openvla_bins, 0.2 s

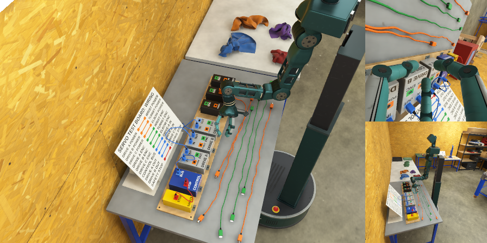R 219 62 1768, -17 98 5, -52 -4 -85, 31, tips 0 -24 152, 21 12 152, -21 12 152. Base. Camera 1556, -5 -62 -78

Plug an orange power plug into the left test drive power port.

134 161 117 119 166 136 54 128 128 128 128 128 128 128 128 128 128 128 128
